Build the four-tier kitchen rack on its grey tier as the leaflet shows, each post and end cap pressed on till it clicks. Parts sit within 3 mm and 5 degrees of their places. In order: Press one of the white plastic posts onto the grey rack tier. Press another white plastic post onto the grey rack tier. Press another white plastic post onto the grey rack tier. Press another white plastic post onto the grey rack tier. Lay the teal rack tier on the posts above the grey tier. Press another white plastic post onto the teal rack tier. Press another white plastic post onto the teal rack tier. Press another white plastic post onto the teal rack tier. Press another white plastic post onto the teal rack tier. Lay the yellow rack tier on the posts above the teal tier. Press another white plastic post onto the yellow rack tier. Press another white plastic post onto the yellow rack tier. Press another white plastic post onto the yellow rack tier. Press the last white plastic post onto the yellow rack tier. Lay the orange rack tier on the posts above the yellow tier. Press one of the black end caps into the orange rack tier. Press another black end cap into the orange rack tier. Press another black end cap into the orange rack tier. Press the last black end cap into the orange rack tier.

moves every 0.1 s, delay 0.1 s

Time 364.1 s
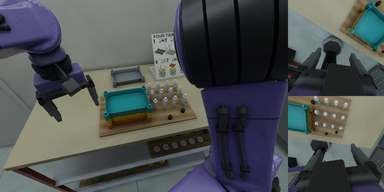C545 R553567359500600500583500556094e523511280 L455574309500600500583500555094e428514229 E467545

hold
R500498500 L500498500
R500494500e500494500 L500494500e500494500
R500487500e500487500 L500487500e500487500
R500479500e500479500 L500480500e500479500
R500473499e501475500 L500473499e500475500
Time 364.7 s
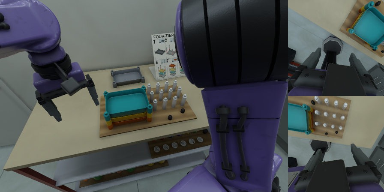C545 R553567359500600500583500556094e524511280 L455573309500600500583500555094e428514229 E467545

R500468499e501473499 L500469499e501473499
R500468500e501473499 L500468500e501473499
R500470500e501473500 L500470500e501473500
R500473500e501473500 L500472500e501473500
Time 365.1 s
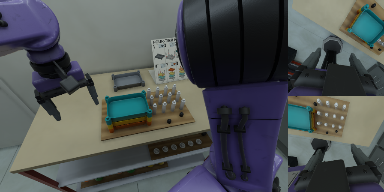C545 R553565359500600500583500556094e524509280 L455572309500600500583500555094e428513229 E467545

R500474500e500473500 L500473500e500473500
R500473500e500473500 L500473500e500473500
R500474500e499473500 L500475500e499473500
R500473500e500473500 L500473500e500473500
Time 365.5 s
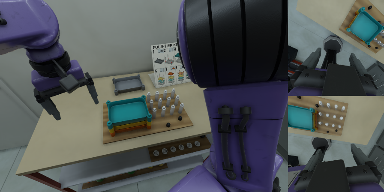C545 R553565359500600500583500556094e524509280 L455572309500600500583500555094e428513229 E467545

R500473500e500473500 L500473500e500473500
R500473500e500473500 L500473500e500473500
R500474500e500473500 L500474500e500473500
R500474499e500473500 L500475499e500473500
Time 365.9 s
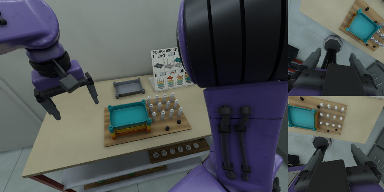C545 R553565359500600500583500556094e524509280 L455572309500600500583500555094e428513229 E467545

R500474499e500473500 L499474500e500473500
R500474500e500473500 L500474500e500473500
R500477500e499474501 L500476500e499474500
R500482500e498478501 L500482500e498477501
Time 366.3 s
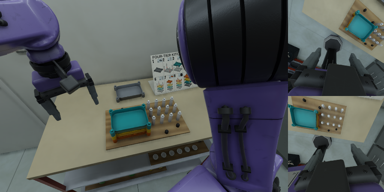C545 R553566359500600500583500556094e524510280 L455572309500600500583500555094e428514229 E467545

L500490500
hold
hold
hold
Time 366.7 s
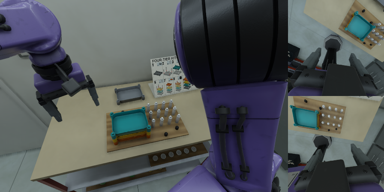C545 R553567359500600500583500556094e523511280 L455574309500600500583500555094e428514229 E467545

hold
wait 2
Re510494496
Re518491494
hold
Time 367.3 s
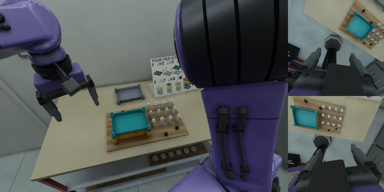C545 R553567359500600500583500556094e526509279 L455574309500600500583500555094e428514229 E467545

hold
hold
hold
hold
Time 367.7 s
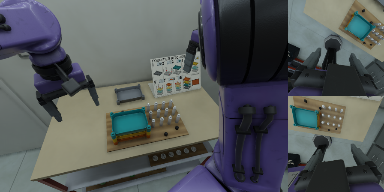C545 R553567359500600500583500556094e528509279 L455574309500600500583500555094e427514229 E467545

B500500498
B500500492
B499500482
B499500471
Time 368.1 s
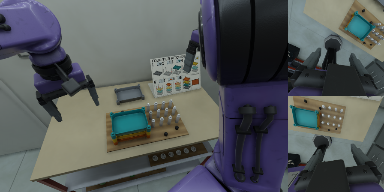C545 R553567359500600500583500556094e528509279 L455574309500600500583500555094e428514229 E467545

R502500500 B499500461
B499500452
R502500500 B498500443
L501500500 B498500436
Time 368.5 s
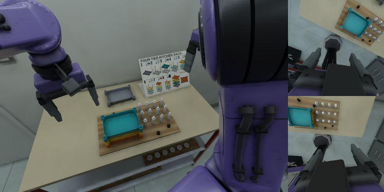C545 R554567359500600500583500556094e528508279 L455574309500600500583500555094e428514229 E467545

B498500429
L502499500 B497500424
R501500499 B497500419
B497500415
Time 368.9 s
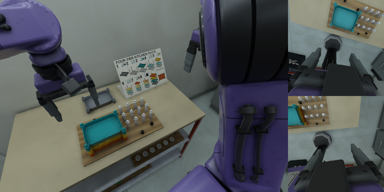C545 R554567359500600500583500556094e530508278 L455574309500600500583500555094e428514232 E467545

B497500413
B497500412
B497500412
L500500499 B497500413
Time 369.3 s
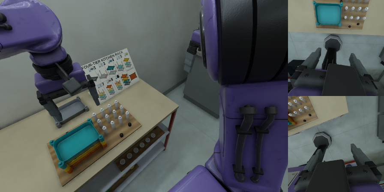C545 R554567358500600500583500556094e530508278 L455574309500600500583500555094e428514232 E467545

B497500415
B498500419
B498500424
B498500430
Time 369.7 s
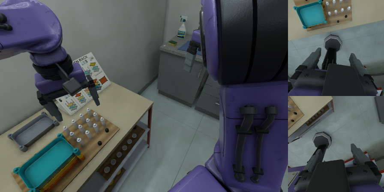C545 R554567358500600500583500556094e529508278 L455574309500600500583500555094e428514231 E467545

R499499500 B497500437
B498500445
B498500453
L499500499 B499500462
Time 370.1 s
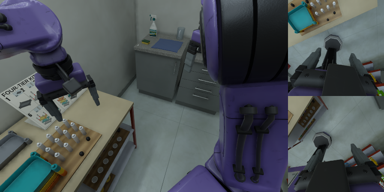C545 R554567359500600500583500556094e529508278 L455574309500600500583500555094e428514231 E467545

R498500500 B499500472
B500500483
R497500500 L498500499
B509500500
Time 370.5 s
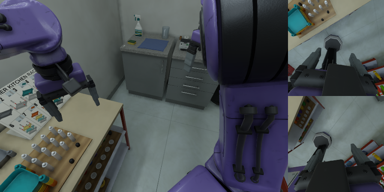C545 R553567359500600500583500556094e528508278 L455574309500600500583500555094e427514229 E467545

B523500504
B540500506
B551500508
B556501509
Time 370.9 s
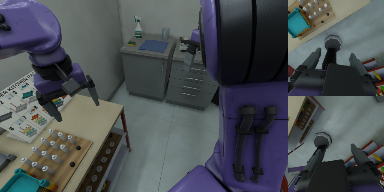C545 R553567359500600501583500556094e525509283 L455573309499600501583500555094e425514233 E467545

B553501509
B543501506
R503497494 B527500502
hold
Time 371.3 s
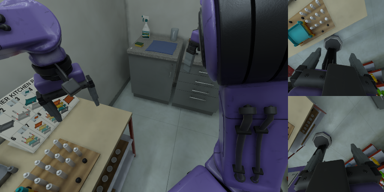C546 R554568358501600500583500556094e529508277 L455574308500600500583500555094e429514228 E467545

hold
hold
hold
hold
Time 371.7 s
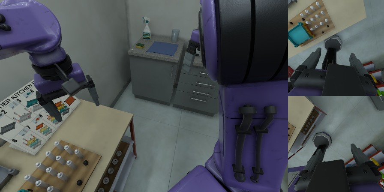C545 R553567359500600501583500556094e527509280 L455573309500600501583500555094e427514230 E467545

hold
hold
hold
hold
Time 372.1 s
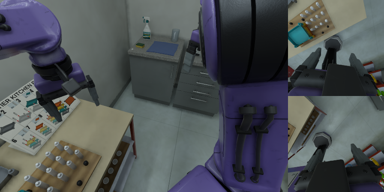C545 R553567359500600500583500556094e528508278 L455574308500600500583500555094e428514229 E467545

hold
hold
hold
hold
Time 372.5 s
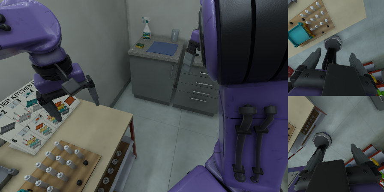C545 R553567359500600500583500556094e528508279 L455574309500600500583500555094e428514229 E467545

E512500
E536500
E569499
E603498
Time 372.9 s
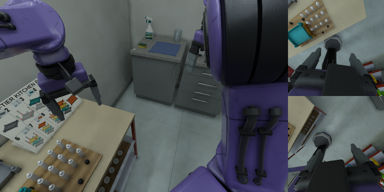C545 R562567355500600500587500550094e531509277 L461574312500600500587500550094e428514234 E471545

E631498
E651498
E658498
E654498
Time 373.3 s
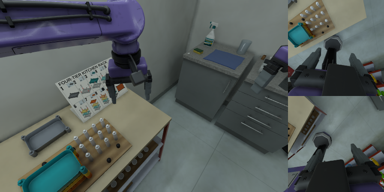C545 R617568309500600500600500500094e552509257 L508574322500600500600500500094e441514271 E501544

E637498
E609498
E573499
hold
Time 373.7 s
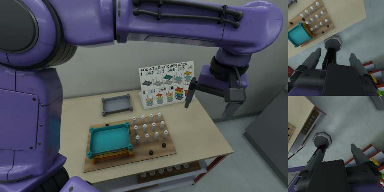C544 R643568233500600500583500445094e559509225 L559574304500600500583500444094e475514299 E534544

hold
hold
hold
hold
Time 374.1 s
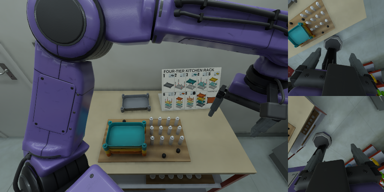C544 R643568225500600500580500440094e559509222 L563574301500600500580500440094e479514301 E538544

hold
L500501501500500500460
L498506506501499500460
L496514513502498499460
L492528525503496498480
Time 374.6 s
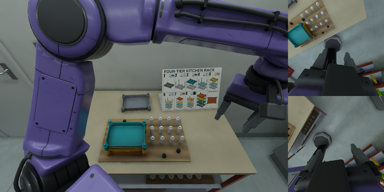C544 R643568225500600500580500440094e559509222 L562577303501600502580500441038e479514301 E538544

L490540536505494497500
L487549545506492497500e491507518
L486552548507491497500e492508518
L485553549508491497500e494509517
